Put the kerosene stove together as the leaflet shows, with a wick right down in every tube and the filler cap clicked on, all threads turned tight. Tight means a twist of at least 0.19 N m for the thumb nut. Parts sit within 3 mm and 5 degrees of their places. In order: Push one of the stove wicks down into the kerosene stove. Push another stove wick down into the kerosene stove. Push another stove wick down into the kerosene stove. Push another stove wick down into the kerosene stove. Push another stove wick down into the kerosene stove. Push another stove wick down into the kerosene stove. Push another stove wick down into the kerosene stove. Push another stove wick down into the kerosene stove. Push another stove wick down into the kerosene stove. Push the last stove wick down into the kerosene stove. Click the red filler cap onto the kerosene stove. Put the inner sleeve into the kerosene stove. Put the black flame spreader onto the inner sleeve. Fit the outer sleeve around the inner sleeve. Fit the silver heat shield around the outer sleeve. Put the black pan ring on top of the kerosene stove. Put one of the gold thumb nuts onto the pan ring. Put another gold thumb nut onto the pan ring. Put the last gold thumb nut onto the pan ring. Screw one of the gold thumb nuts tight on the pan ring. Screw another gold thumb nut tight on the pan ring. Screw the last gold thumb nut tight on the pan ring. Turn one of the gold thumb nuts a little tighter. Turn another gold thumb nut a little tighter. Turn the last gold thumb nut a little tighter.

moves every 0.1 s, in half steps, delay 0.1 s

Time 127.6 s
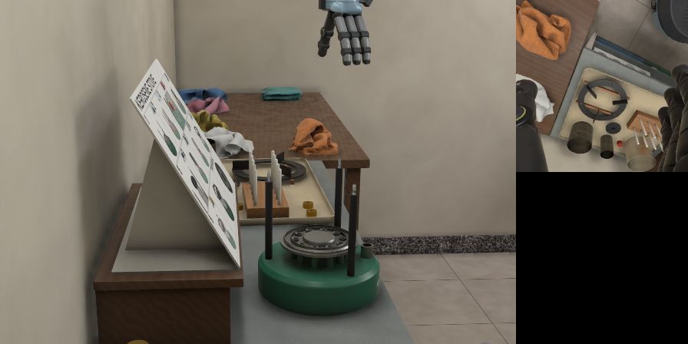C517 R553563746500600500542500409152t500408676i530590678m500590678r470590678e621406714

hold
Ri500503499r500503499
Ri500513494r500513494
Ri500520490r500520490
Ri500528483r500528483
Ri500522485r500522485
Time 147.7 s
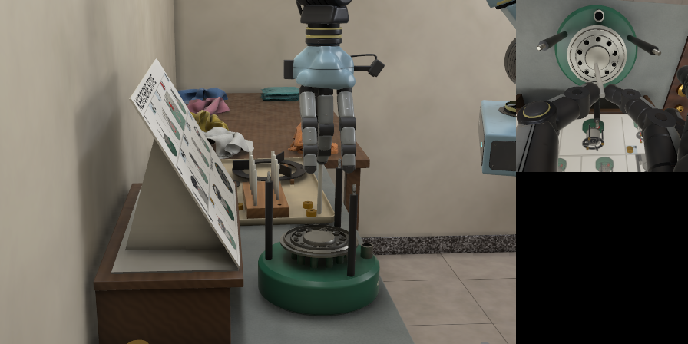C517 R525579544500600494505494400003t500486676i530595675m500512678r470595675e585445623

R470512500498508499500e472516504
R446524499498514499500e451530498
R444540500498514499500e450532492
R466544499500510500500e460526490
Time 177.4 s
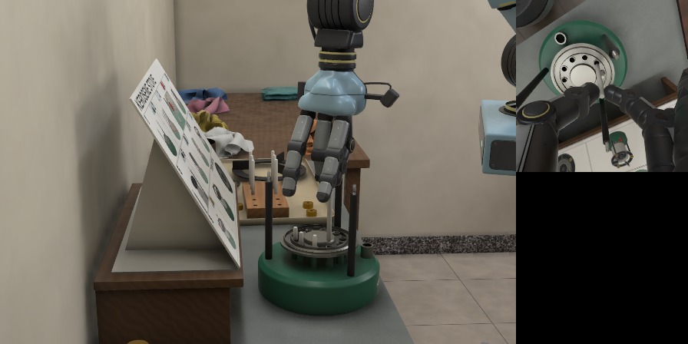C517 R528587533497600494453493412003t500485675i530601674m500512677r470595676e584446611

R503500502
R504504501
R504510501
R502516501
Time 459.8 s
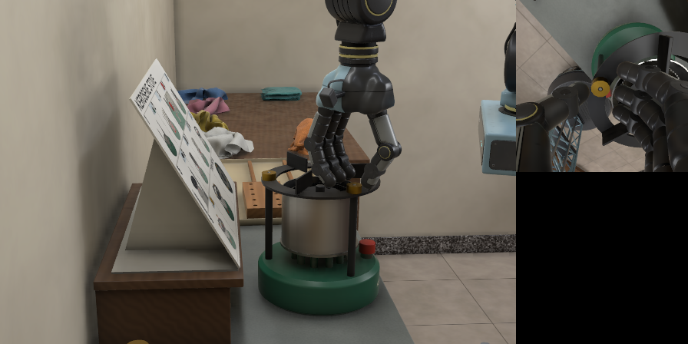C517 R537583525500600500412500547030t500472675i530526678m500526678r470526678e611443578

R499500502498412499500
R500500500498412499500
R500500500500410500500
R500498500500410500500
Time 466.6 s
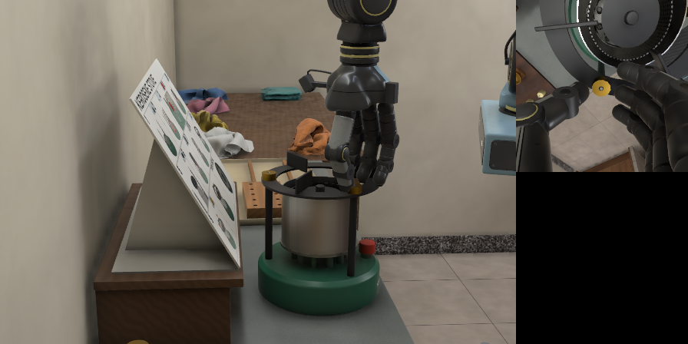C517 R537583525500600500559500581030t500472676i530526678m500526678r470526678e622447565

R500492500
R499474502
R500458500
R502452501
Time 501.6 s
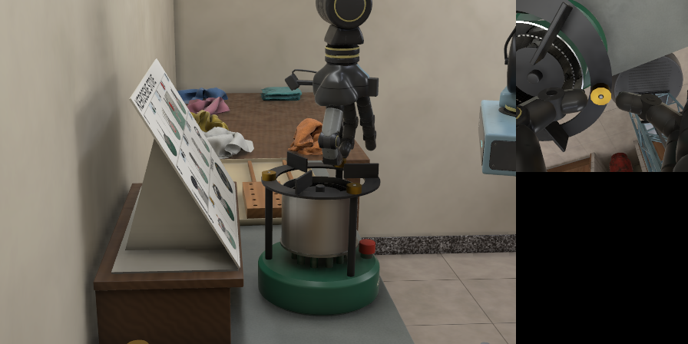C517 R535588564501600502538497592032t500471658i530613667m500526660r470613667e619441578

Ri500509492r500508493
R500484500i500505496
R500456500i500505496r500503497
R502438497500484500500t500497500i500505496m500503500r500503497
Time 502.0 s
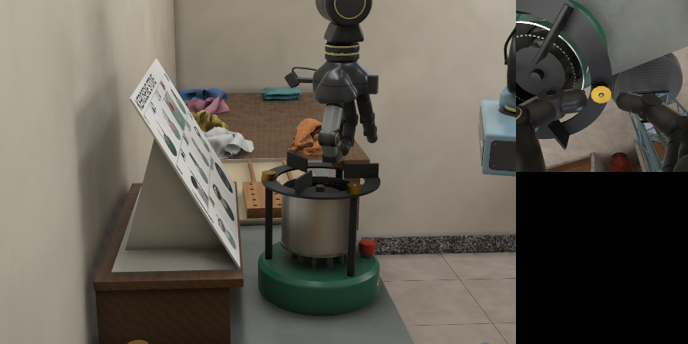C517 R535586564501600502538497592032t500471658i530619662m500526660r470620661e619441578

R503436487500454500500t500493500i500504496m500507500r500503497
R501446478500430500500t500490503i500503497m500510503r500503497
R501458476500418500500t500489509m500511508r500503497
R503464477498416499500t500488513m500509511r500503497e508490526
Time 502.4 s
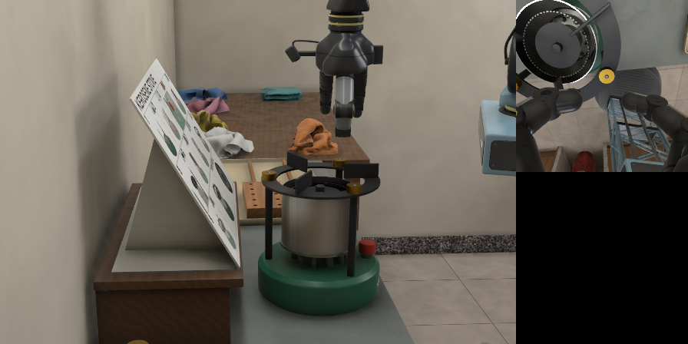C517 R536573561500600503501497600046t500465659i530624658m500534662r470619662e624436588

R501464476498416499500t500491513m500506511r500503497
R503466477498414499500m500506509r500503497
R503466477498414499500
R503466477498416499500t500499502r500505496
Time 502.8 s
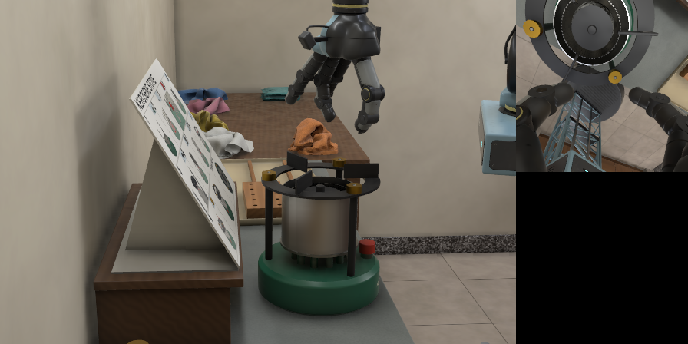C517 R536566555499600501441498581068t500453673i530624657m500544675r470616664e625434594

R504466475500416497500
R501466476500414497500t500501499
R501466476498414499500t500500499r500505496
R501466476498416499500r500504496
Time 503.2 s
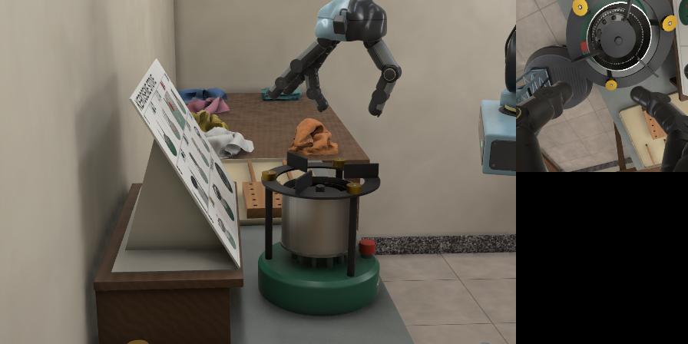C517 R536559550499600500404499529070t500453675i530624657m500546677r470621661e626433598

R503464477501416498500e503498502
R501470478501424498500r500504496e503500500
R502476481500440497500e502500501
R500486490498464499500
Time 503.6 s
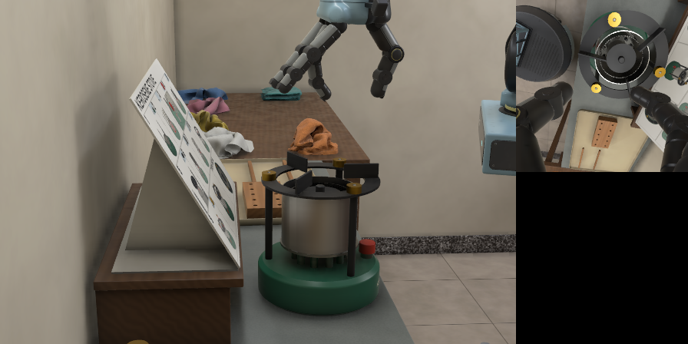C517 R537552545500600500404500471070t500452674i530624657m500546677r470621661e626433599

R501492496500484500500
hold
R500500500
hold
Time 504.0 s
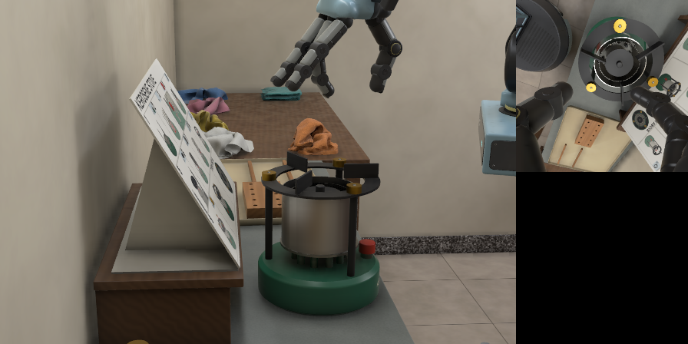C517 R537550544500600500409500459070t500452674i530624657m500546677r470621660e626433600

hold
hold
hold
hold
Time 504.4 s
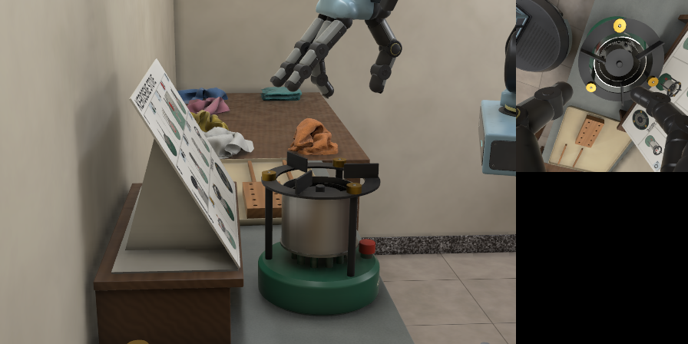C517 R537550544500600500408500460070t500452674i530624657m500546677r470621660e626433600

hold
hold
hold
hold
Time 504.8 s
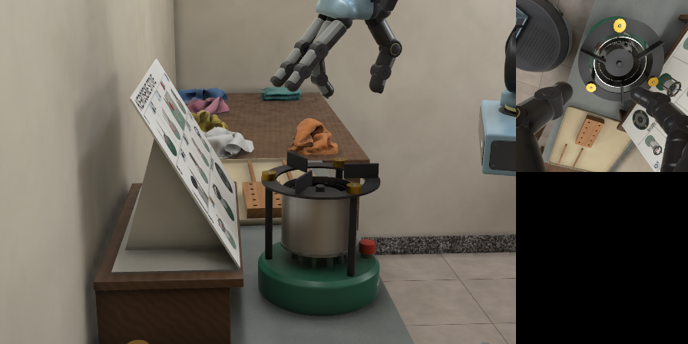C517 R537550544500600500408500460070t500452674i530624657m500546677r470621660e626433600

done
